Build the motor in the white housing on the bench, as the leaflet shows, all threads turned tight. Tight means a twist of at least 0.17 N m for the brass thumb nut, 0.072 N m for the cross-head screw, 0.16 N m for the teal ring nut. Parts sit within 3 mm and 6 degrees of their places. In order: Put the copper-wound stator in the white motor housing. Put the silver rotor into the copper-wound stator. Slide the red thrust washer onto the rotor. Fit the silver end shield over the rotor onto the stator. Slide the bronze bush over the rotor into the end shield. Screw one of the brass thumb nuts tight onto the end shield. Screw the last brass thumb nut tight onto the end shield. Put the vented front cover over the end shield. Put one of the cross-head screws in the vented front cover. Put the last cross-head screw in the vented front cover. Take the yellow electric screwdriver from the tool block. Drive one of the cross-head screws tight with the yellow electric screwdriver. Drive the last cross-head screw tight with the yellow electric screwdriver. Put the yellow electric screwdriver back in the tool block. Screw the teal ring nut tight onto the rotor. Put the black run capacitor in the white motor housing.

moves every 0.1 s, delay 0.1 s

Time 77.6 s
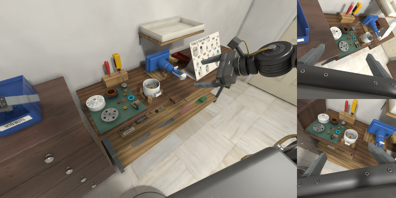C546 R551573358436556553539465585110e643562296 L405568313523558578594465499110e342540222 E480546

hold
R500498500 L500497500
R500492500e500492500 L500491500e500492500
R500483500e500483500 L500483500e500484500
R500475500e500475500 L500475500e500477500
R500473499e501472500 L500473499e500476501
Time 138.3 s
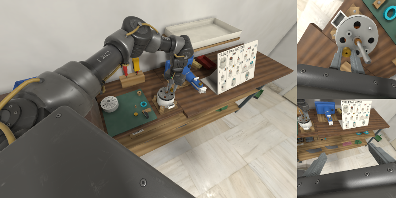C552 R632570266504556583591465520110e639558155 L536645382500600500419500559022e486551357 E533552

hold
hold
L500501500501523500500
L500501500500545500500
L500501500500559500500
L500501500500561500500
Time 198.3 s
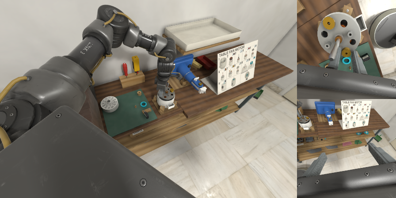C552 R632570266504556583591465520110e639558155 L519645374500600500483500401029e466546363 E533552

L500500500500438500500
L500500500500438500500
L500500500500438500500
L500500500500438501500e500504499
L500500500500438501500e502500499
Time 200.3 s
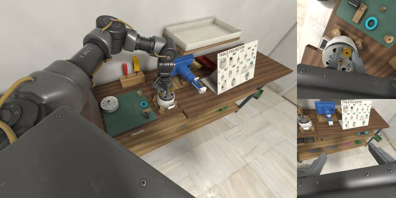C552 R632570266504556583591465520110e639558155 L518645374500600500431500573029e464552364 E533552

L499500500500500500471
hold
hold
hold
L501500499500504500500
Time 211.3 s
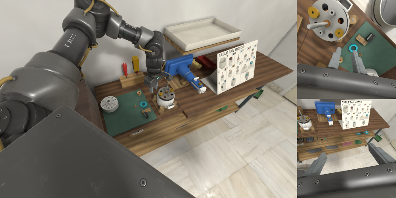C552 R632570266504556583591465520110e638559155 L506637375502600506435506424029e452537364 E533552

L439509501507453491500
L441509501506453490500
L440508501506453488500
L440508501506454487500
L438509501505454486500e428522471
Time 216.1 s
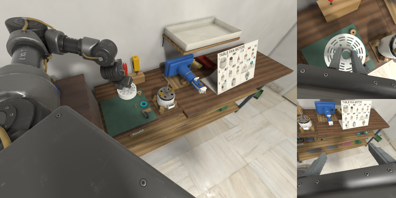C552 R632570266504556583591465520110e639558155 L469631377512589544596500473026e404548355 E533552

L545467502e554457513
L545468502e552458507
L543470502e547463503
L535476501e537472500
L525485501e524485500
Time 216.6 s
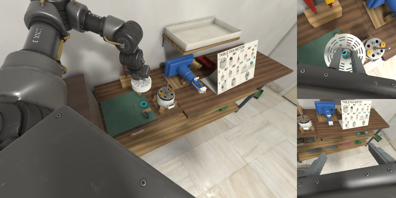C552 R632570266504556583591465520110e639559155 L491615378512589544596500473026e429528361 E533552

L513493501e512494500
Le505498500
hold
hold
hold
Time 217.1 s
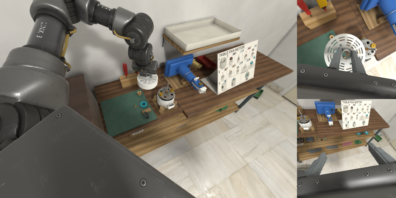C552 R632570266504556583591465520110e639559155 L498611378512589543596500473026e436524361 E533552

L514500500
L530500501
L545500502
L552500503
L555501503
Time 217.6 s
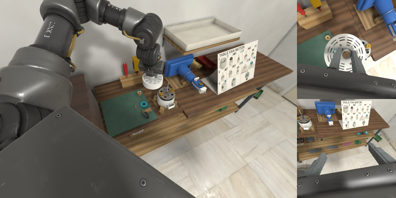C552 R632570266504556583591465520110e639559155 L507611379512589543596500473026e446524361 E533552

L552505503e550503495
L536517502
L518530501
L505540500
L500542501
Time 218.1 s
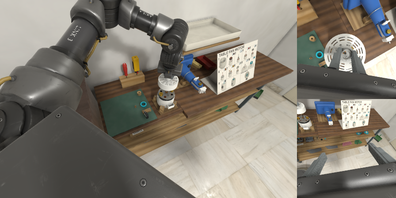C552 R632570266504556583591465520110e638559155 L527618380512589543596500473026e466529361 E533552

L499539500
L500532500
L500522499
L499514500
L499509500
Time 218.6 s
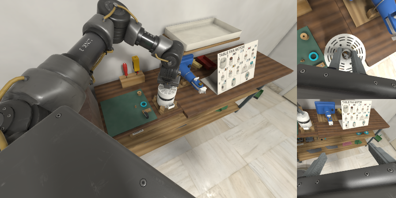C552 R632570266504556583591465520110e639559155 L528635380512589543596500473026e469541362 E533552

L499508500
L500509499
L500509500e505502499
Le504500499
L500501500
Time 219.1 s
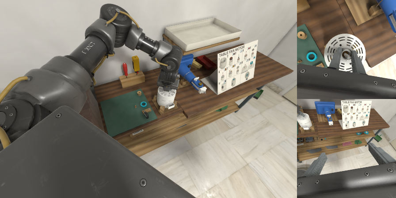C552 R632570266504556583591465520110e639559155 L528639380512589543596500473026e470544362 E533552

hold
hold
hold
hold
L500500500500500500511
hold
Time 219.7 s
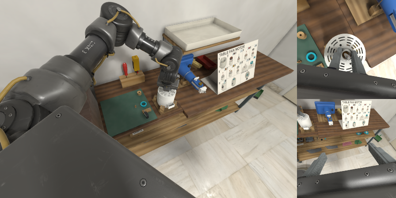C552 R632569266504556583591465520110e639558155 L528639380512589544596500473026e470543362 E533552

hold
hold
L500498500
L500488500
L499474500
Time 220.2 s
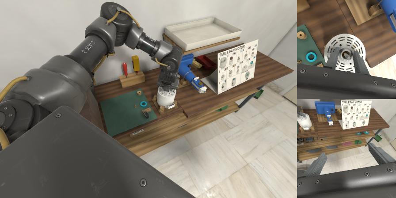C552 R632569266504556583591465520110e639558155 L528639380512589544596500473037e470543362 E533552

L494461497497497499500
L487456493495493499500
L481467489492489498500
L476483487490487497500
L473500486489485497500
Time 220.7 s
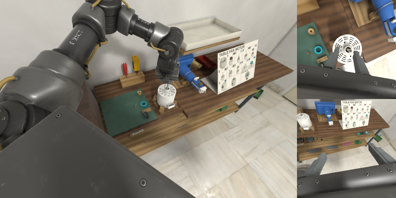C552 R632569266504556583591465520110e639558155 L523622377510592538598496483037e464532362 E533552

L474508487489485497493
L474514486489484498500
L474517486489484499500
L474518485489484499493e481510503
L474518485490484499493
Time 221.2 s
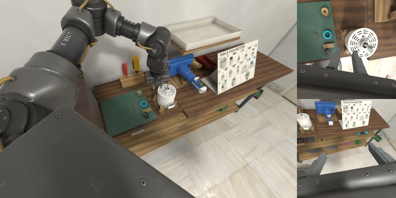C552 R632569266504556583591465520110e639558155 L510627370506597523599491510026e453535364 E533552

L473521485490484500494
L473525486490484501500
L474531486490484501500
L475538486490485501500
L479545488492487501500
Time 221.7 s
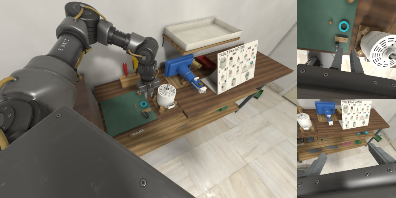C552 R632570266504556583591465520110e639559155 L497640363502600507592496538020e443543365 E533552

L485548492494490501500
L491542495e501525500
L496531498499498500500
L499516499
hold
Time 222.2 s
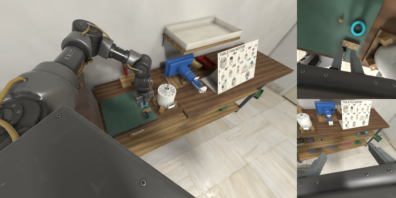C552 R632569266504556583591465520110e639558155 L492659360500600500587500549020e441555365 E533552

L500500500500500500500
hold
hold
L500509500
L500519500
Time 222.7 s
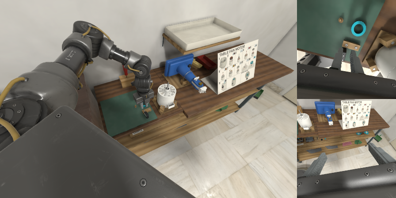C552 R632569266504556583591465520110e639558155 L492659360500600500587500549020e441557365 E533552

L499525499
L500524500
L500521500
L500516500
L500509500
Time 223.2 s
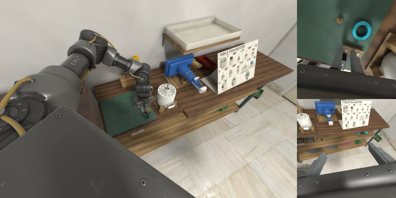C552 R632569266504556583591465520110e639558155 L492670360500600500587500549020e443564364 E533552

hold
L500500500
L500500500500500500480
hold
L500500500
hold
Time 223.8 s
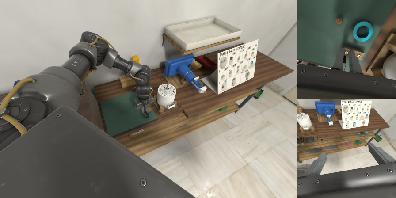C552 R632569266504556583591465520110e639558155 L492672360500600500587500549009e443565364 E533552

hold
hold
L500486500
L500471500
L504455503e495467503
L507448505
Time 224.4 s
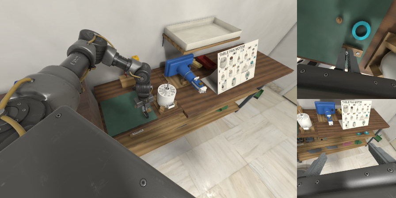C552 R632569266504556583591465520110e639558155 L492667360500600500587500549008e442562365 E533552

L516446512500499500500
L523450517500498501500
L531456524500497501500
L536464528500497500500
L541470532500497500500
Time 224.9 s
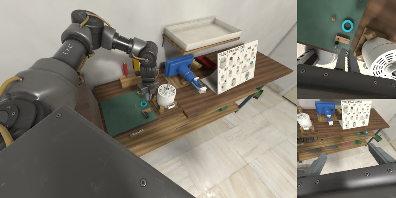C552 R632570266504556583591465520110e639558155 L500644366500600500586500551008e446547365 E533552

L543476533500497500500
L545482534500496500500e549490493
L542492532e552495490
L529506522501498500500e538505492
L515517511
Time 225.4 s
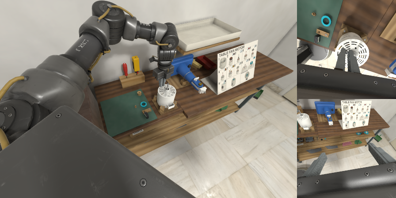C552 R632570266504556583591465520110e639559155 L520633382500600499583501555008e467542363 E533552

L503516503
hold
hold
hold
hold
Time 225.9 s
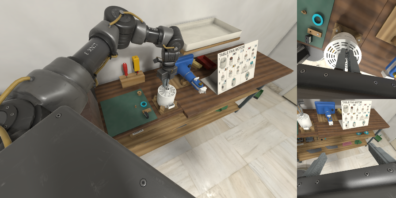C552 R632570266504556583591465520110e639559155 L524638385500600500583500556008e473545361 E533552

L500504500
L499507500499500500500
hold
L499503500
hold
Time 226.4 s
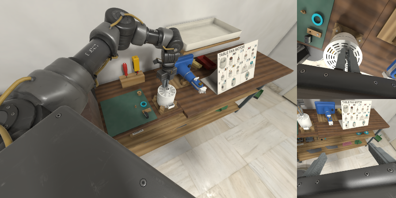C552 R632570266504556583591465520110e639559155 L524640385500600499583501556008e473546361 E533552

hold
L501501500
hold
hold
L500501501
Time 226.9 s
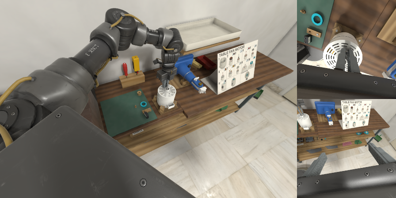C552 R632570266504556583591465520110e639559155 L524640385500600499583501556008e473547362 E533552

L499502500
L499503499
hold
L500501500
hold
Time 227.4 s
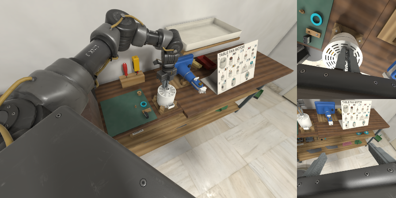C552 R632570266504556583591465520110e639559155 L524641385500600499583500556008e473547361 E533552

hold
hold
L499501500500500500510
L499501500500500500508
hold
hold
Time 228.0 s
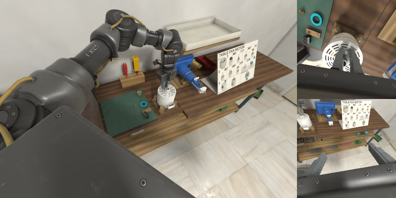C552 R632570266504556583591465520110e639559155 L524641385500600499583500556018e473547362 E533552

L500492500
L500478499
L496462496500504500500
L489452491500511500500
L478458482500524500504
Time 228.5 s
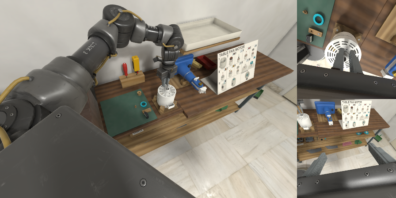C552 R632570266504556583591465520110e639559155 L524634384500600499584500555016e471543361 E533552

L466479471500537500500
L459505465500545500500e455489505
L458525465500545500500
L465539470499539500500
L473549476499530500500
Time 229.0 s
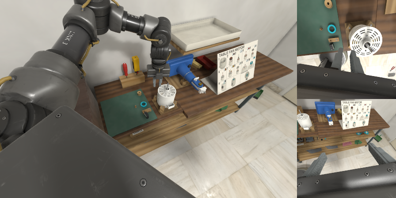C552 R632570266504556583591465520110e639559155 L509627372500600501600500500020e453534364 E533552

L482555483499521500500
L487559489500514500500
L493554494500508500500e505533502
L496544497500504500500
L499527500
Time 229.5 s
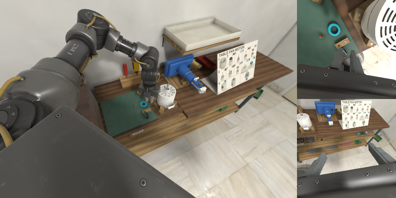C552 R632570266504556583591465520110e639559155 L500651364500600500594500466020e449550365 E533552

hold
L501502500
hold
hold
L500509500
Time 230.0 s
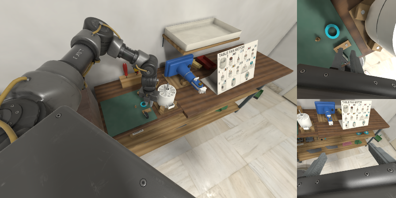C552 R632570266504556583591465520110e639559155 L499660364500600500593500464020e451554365 E533552

L500518500
L500525499
L500524500
L500521500
L500517500
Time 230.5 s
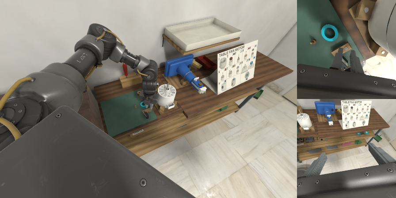C552 R632570266504556583591465520110e639559155 L500668363500600500593500464020e452560365 E533552

L500510500
hold
hold
L499499500500500500480
hold
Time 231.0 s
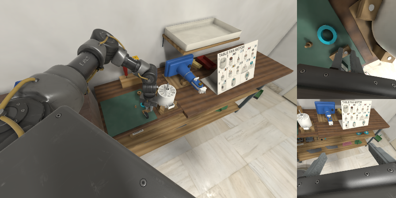C552 R632570266504556583591465520110e639559155 L500673363500600500593500464020e453563364 E533552

hold
L500500500
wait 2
L500487500
L501472500500501500500
L503456501500506500500e497467503
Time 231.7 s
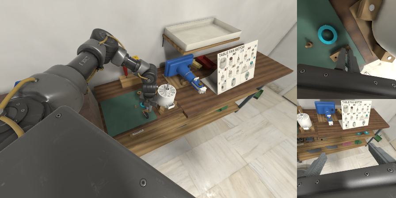C552 R632570266504556583591465520110e639559155 L499672363500600500593500464007e453562365 E533552

L506448501500514500500e498459502
L511444503500526500500
L516446504500536500500
L520453506500545501500
L522459506500549501500
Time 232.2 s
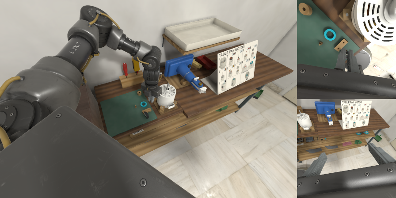C552 R632570266504556583591465520110e639559155 L503647365500600500578500437007e452544365 E533552

L523467506500550501500e522469493
L524471506500551500500e521471492
L523475507500551500500e520481493
L522477506500551500500e517488494
L522480506500551500500
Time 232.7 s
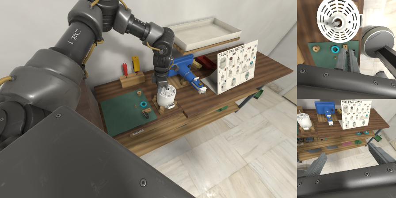C552 R632570266504556583591465520110e639559155 L514631368500600500506501400007e462530362 E533552

L523483507500551500500
L523489507500550500500e521496494
L523497506500549500500
L520515505500545500500
L516531505500538500500
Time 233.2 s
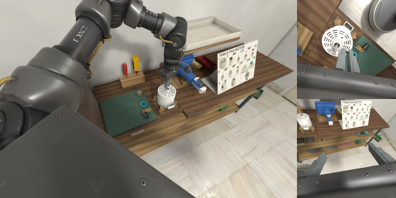C552 R632570266504556583591465520110e639559155 L526624371500600500429500429007e471526359 E533552

L509537503500523500500
L504531502500510500500
L500518500
hold
hold
